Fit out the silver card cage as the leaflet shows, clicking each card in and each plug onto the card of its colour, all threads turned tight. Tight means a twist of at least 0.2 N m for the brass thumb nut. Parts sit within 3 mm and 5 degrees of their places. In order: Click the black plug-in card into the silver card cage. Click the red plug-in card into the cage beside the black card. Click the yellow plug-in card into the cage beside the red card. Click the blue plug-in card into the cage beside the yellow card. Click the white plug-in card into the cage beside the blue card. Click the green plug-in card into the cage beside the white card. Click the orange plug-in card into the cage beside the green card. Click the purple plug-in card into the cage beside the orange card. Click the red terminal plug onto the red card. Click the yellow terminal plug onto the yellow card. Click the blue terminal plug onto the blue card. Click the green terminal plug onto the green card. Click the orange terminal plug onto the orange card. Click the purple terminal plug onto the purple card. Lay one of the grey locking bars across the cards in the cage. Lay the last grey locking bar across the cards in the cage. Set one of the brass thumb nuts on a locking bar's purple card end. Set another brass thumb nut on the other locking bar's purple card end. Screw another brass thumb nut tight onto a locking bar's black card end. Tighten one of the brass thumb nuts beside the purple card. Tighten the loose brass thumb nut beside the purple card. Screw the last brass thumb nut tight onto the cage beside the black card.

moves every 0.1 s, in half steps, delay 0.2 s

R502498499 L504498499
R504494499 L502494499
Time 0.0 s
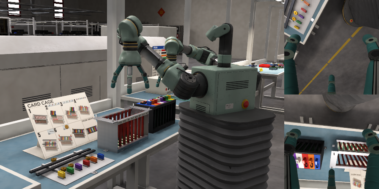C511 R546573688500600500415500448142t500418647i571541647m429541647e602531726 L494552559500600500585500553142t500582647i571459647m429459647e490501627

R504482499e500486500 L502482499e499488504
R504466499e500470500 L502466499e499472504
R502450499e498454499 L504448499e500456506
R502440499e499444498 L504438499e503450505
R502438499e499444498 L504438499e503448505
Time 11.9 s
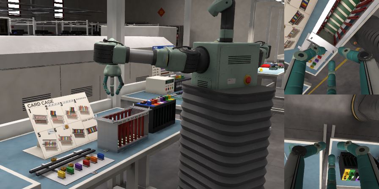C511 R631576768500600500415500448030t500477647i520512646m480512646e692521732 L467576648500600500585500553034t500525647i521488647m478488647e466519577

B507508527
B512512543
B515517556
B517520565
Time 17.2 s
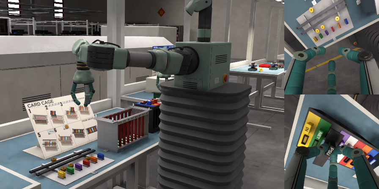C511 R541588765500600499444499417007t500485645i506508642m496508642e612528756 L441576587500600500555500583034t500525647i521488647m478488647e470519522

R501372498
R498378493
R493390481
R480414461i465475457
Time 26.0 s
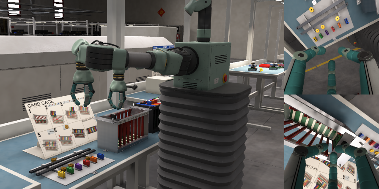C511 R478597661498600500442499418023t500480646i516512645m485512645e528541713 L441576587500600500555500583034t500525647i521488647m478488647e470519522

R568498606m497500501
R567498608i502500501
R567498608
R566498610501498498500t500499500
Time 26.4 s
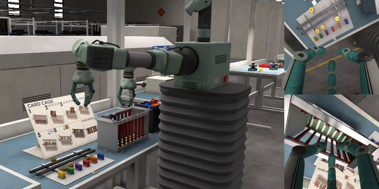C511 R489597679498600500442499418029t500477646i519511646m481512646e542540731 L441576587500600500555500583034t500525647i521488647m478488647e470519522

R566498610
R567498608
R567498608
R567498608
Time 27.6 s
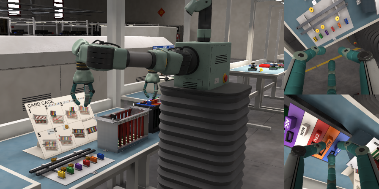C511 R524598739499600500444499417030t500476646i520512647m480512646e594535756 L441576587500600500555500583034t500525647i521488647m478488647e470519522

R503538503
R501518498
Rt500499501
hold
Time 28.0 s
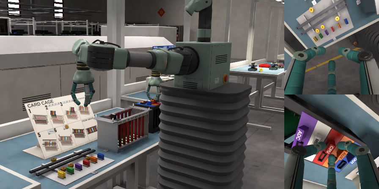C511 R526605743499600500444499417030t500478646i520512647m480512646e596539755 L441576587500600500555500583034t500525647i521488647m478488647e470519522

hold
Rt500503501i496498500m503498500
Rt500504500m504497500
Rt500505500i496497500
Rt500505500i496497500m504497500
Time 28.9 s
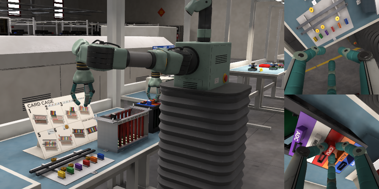C511 R527605743499600500444500417020t500481647i515509647m485509647e596539755 L441576587500600500555500583034t500525647i521488647m478488647e470519522

Rt500542466i458474451m541474451
Rt500541466i467475460m533475460
R502492499t500541465i465475456m535475456
R502468499501500498500t500539468
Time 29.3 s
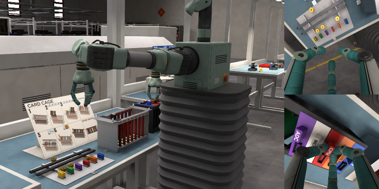C511 R527606743499600500444500417007t500484645i505508642m495508642e596539755 L441576587500600500555500583034t500525647i521488647m478488647e470519522

R502436499
R501404498499502498500t500539469
R502382499
R502372499
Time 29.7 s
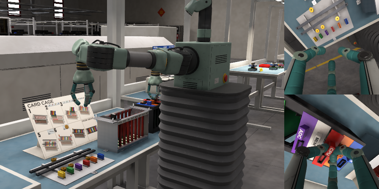C511 R526596743500600500443500418007t500485645i505508642m495508642e596534756 L441576587500600500555500583034t500525647i521488647m478488647e470519522

R503370497
R502370499i466475457
R501372496
R497384489
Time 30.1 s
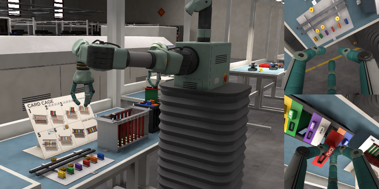C511 R526576743500600500443500418007t500485645i504508642m495508642e595522756 L441576587500600500555500583034t500525647i521488647m478488647e470519522

R489400474
R473430449
R459456426
R448480406
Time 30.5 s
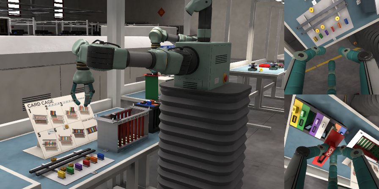C511 R524554739501600499443500418007t500485645i504508642m495508642e591511754 L441576587500600500555500583034t500525647i521488647m478488647e470519522

R441492394
R440498389
R440496389
R442496390
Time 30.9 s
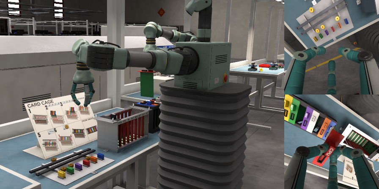C511 R513552720501600500443500418007t500485645i504508642m495508642e575509750 L441576587500600500555500583034t500525647i521488647m478488647e470519522

R440496389
R439498391
R439498391
R441498392
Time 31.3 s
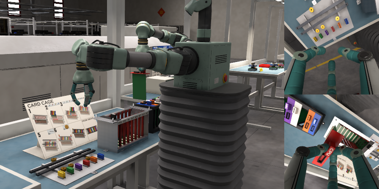C511 R503552702501600500443500418007t500485645i504508642m495508642e556509740 L441576587500600500555500583034t500525647i521488647m478488647e470519522

R441498392
R441496392
R441496392
R441496392
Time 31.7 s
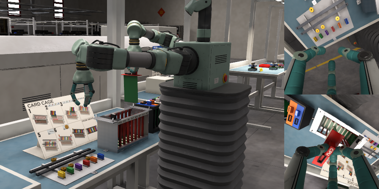C511 R491552682501600500443501418007t500485645i504508642m495508642e539509726 L441576587500600500555500583034t500525647i521488647m478488647e470519522

R441498392
R444502397
R451508409
R468530437
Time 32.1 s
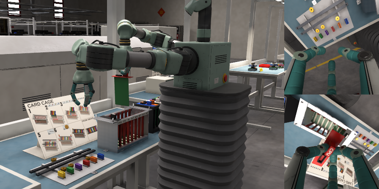C511 R479552662501600500443500418007t500485645i504508642m495508642e526508708 L441576587500600500555500583034t500525647i521488647m478488647e470519522

R484548468
R498542491
R502518501
hold
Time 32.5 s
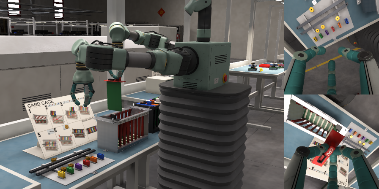C511 R473559651501600500443501418007t500485645i504508642m495508642e521512701 L441576586500600500555500583034t500525647i521488647m478488647e470519522

hold
hold
hold
hold
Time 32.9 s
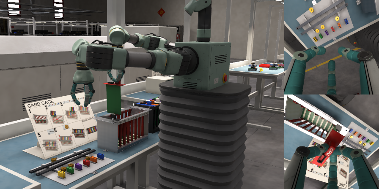C511 R473560651501600499443500418007t500485645i504508642m495508642e521513701 L441576587500600500555500583034t500525647i521488647m478488647e470519522

R505504504503498505500
R509508505504496509500
R510508503
R506504500
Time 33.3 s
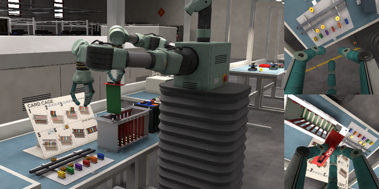C511 R473561651499600500444500417007t500485645i504508642m495508642e522514702 L441576587500600500555500583034t500525647i521488647m478488647e470519522

R504514499
R504528501
R504538501
R503544503
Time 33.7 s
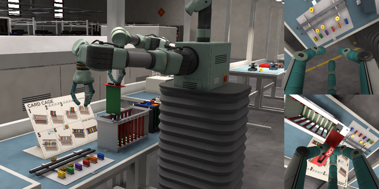C511 R473563651497600501445499417007t500485645i504508642m495508642e522516702 L441576587500600500555500583034t500525647i521488647m478488647e470519522

R504560501
R504576501
R504596501
R504606501
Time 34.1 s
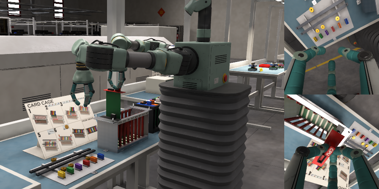C511 R473574651497600501444499417007t500485645i504508642m495508642e521524703 L441576587500600500555500583034t500525647i521488647m478488647e470519522

R504608501
R504602501
R503592505
R503576505
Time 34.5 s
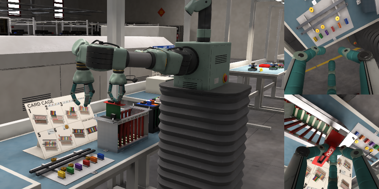C511 R473594651497600501445499417007t500485645i504508641m495508642e522537703 L442576586500600500555500583034t500525647i521488647m478488647e470519522

R503560505
R503550503
R503544503
R503538503
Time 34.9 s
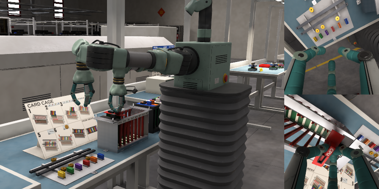C511 R473605651497600501445499417007t500485645i504508641m495508642e523544703 L441576587500600500555500583034t500525647i521488647m478488647e470519522

R504530501
R504528501m535474457
R502528499i467474458m535474457
R501524498
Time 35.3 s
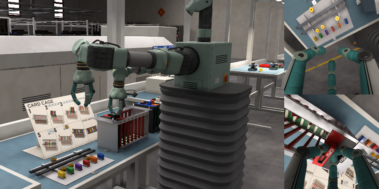C511 R473606651496600501445498417007t500486644i504509641m495509642e523545702 L442576587500600500555500583034t500525647i521488647m478488647e470519522

R502512499
R502498499
R504496499
hold
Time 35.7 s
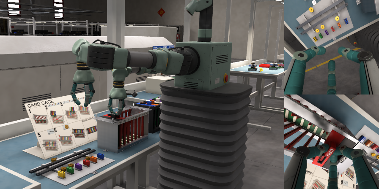C511 R473606651497600501445499417007t500485644i504509641m495509642e523545702 L442576587500600500555500583034t500525647i521488647m478488647e470519522

R504496499
hold
hold
Rt500531479i472479471m529479470
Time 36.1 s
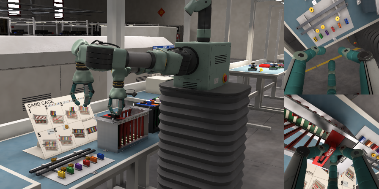C511 R473606651497600501445499417007t500485644i504509641m495509642e523545702 L441576587500600500555500583034t500525647i521488647m478488647e470519522

Rt500511494i489491492m512491492
Rt500499500i500500501m500500501
Rt500498500i501501500m499501500
Rt500498500i502502500m498502500
Rt500498499i502501499m498501499
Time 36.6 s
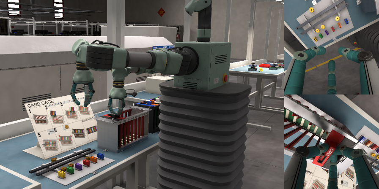C511 R473606651497600501445499417010t500483645i505509643m493509643e523545702 L441576587500600500555500583034t500525647i521488647m478488647e470519522

hold
hold
R501492502
R505464505t500501500
R511436513
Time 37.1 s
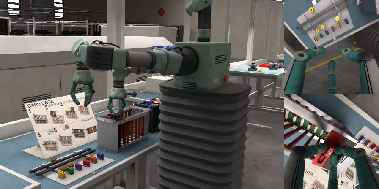C511 R473606651497600501445499417015t500481644i508511642m491511642e523545702 L441576587500600500555500583034t500525647i521488647m478488647e470519522

R529440544e517470544
R551466577t500499501i506501502m495501502
R564490603t500497502i509501503m492501503
R568496611t500496502i510501504m491501503
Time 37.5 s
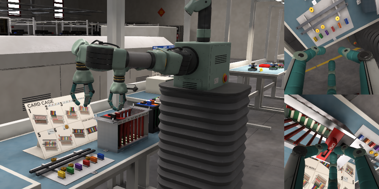C511 R476598656497600501444499417015t500481644i508511642m491511643e526540710 L441576586500600500555500583034t500525647i521488647m478488647e470519522

R571498609501500498500i507501503m493501502
R569498607t500498501i505500502
R568498606m497500501
R568498606
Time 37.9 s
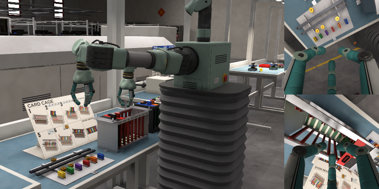C511 R490597678497600501444499417028t500478646i518512646m482512646e540539729 L441576587500600500555500583034t500525647i521488647m478488647e470519522

R569498609
R569498609499500498500
R569498609
R569498609
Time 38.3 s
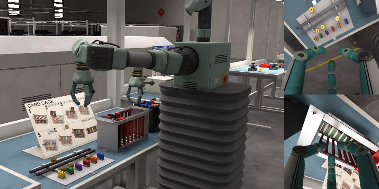C511 R502597698497600501444499417030t500477647i520511647m480511646e558538743 L441576587500600500555500583034t500525647i521488647m478488647e470519522

R569498609
R569498609
R567498608
R567498608
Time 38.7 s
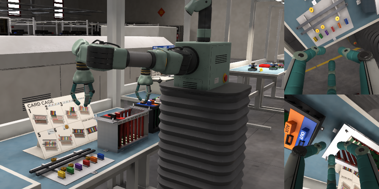C511 R514597719498600500445499417030t500477647i520511647m480511646e578536752 L441576587500600500555500583034t500525647i521488647m478488647e470519522

R569498609
R569498609
R569496609501502498500
R568496606
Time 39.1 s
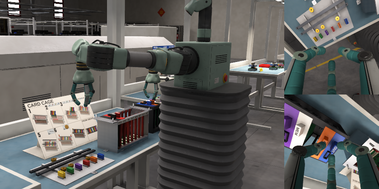C511 R526597739498600500444499417030t500477647i520511647m480511646e596534756 L441576587500600500555500583034t500525647i521488647m478488647e470519522

R567498608
R568498606
R567498608
R566498606
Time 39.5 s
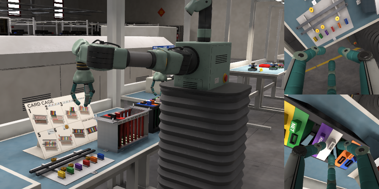C511 R537597757499600500444499417030t500477647i520511647m480511646e610532756 L441576587500600500555500583034t500525647i521488647m478488647e470519522

R561506594
R551516577
R533534547501500498500
R515546521
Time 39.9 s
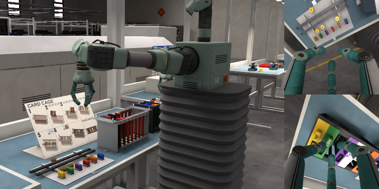C511 R549598776499600500444499417030t500477647i520511647m480511646e618532755 L442576587500600500555500583034t500525647i521488647m478488647e470519522

R503538503
hold
hold
hold
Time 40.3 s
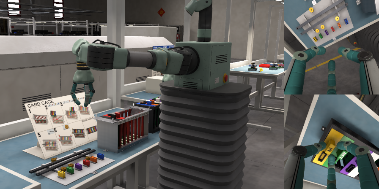C511 R552605780500600500444500417030t500477647i520511647m480511646e617534755 L441576587500600500555500583034t500525647i521488647m478488647e470519522

hold
hold
hold
R499498498
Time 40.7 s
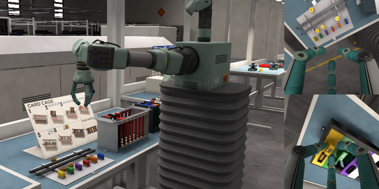C511 R552605780500600500444500417030t500477647i520511647m480511646e617534755 L441576587500600500555500583034t500525647i521488647m478488647e470519522

hold
R499498496
hold
hold
hold
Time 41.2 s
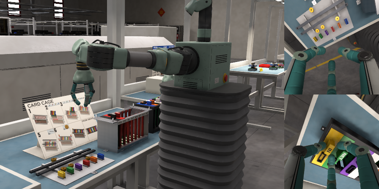C511 R551605780500600500444500417030t500477647i520511647m480511646e617535755 L441576587500600500555500583034t500525647i521488647m478488647e470519522

Rt500505500i497498500m503498500
Ri496498500m504498500
Rt500505500i496498500
Rt500499500i496498500m504498500
Ri496497500m504498500
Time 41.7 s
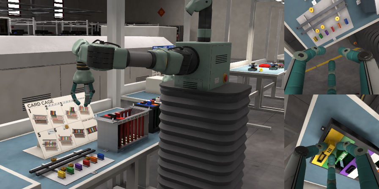C511 R551605780500600500444500417022t500481647i516510647m483510646e617535755 L441576587500600500555500583034t500525647i521488647m478488647e470519522

Ri496497500m504498500
Ri495497500m504498500
Ri495497500m504497500
Ri495497500m504497500
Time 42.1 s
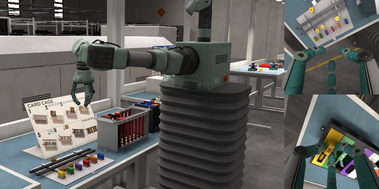C511 R551605780500600500444500417018t500479647i513507647m487508647e617535755 L441576587500600500555500583034t500525647i521488647m478488647e470519522

Ri499499500m505497500
Ri500500499
Rm505497499
Rm506496499
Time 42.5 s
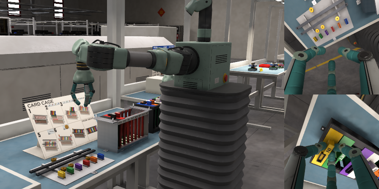C511 R551605780500600500444500417014t500478647i510506647m491506647e617535755 L441576587500600500555500583034t500525647i521488647m478488647e470519522

Rt500518491i479487486m521487485
Rt500534479i463478465m536478463
Rt500543466i457475446m541475442
Rt500542467m540475444
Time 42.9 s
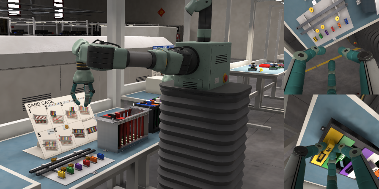C511 R551606780500600500444500417006t500480646i506504645m496504646e617535755 L441576587500600500555500583034t500525647i521488647m478488647e470519522

Rt500541468
R502490499t500540469
R502468499
R502438499500500500500
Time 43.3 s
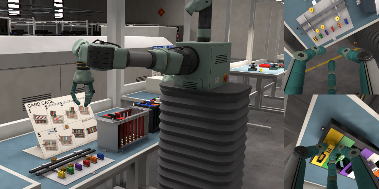C511 R551605780500600500444500417005t500481645i505505644m496504645e617535755 L441576587500600500555500583034t500525647i521488647m478488647e470519522

R502404499
R502382499
R502370499
R502370499e487442501
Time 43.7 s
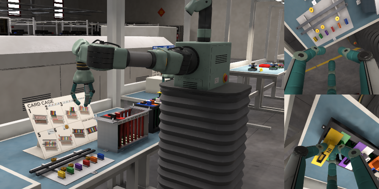C511 R551588780499600500444499417005t500481645i505505644m496504645e618529756 L441576587500600500555500583034t500525647i521488647m478488647e470519522

R502370499
R501372496
R496382486
R487398473
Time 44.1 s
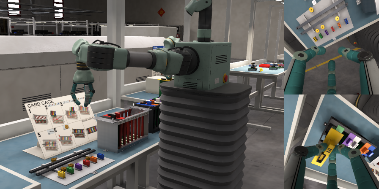C511 R551567780499600500444499417005t500482645i505505644m496504645e618519755 L441576587500600500555500583034t500525647i521488647m478488647e470519522

R471430448
R457458423
R444480403
R439492393
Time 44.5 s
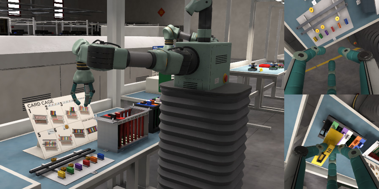C511 R547553772500600500444500417005t500482645i505505644m496505645e613512755 L442576587500600500555500583034t500525647i521488647m478488647e470519522

R435496390
R435498390
R435498390
R437498391
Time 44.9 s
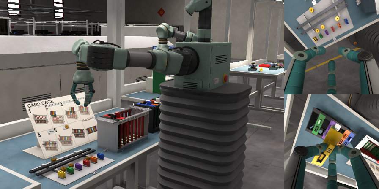C511 R533552750500600500444500417005t500482645i505505644m496505645e603512755 L441576587500600500555500583034t500525647i521488647m478488647e470519522

R437496391
R437496391
R437498391
R437498391
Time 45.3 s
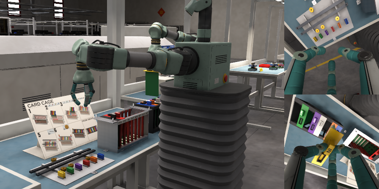C511 R521552729500600500444500417005t500482645i505505644m496505645e587512753 L441576587500600500555500583034t500525647i521488647m478488647e470519522

R437498391
R437496391
R437496391
R439496391
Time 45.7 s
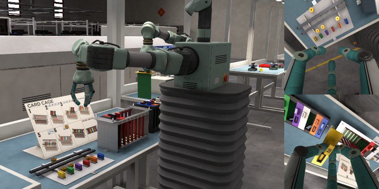C511 R508552709500600500444500417005t500482645i505505644m496505645e567512747 L441576587500600500555500583034t500525647i521488647m478488647e470519522

R439498391
R439498393
R439498393
R439498393
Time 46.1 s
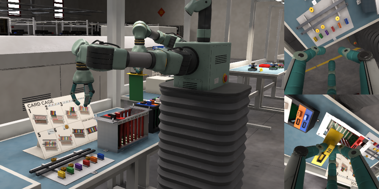C511 R498552691500600500444500417005t500482645i505505644m496505645e549512736 L441576587500600500555500583034t500525647i521488647m478488647e470519522

R439498393
R439498393
R442500398
R449508407
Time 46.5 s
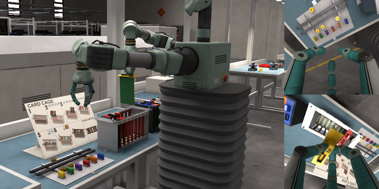C511 R485553671500600500444500417005t500482645i505505644m496505645e533511720 L441576587500600500555500583034t500525647i521488647m478488647e470519522

R466530436
R485548467
R498540493
R502518501
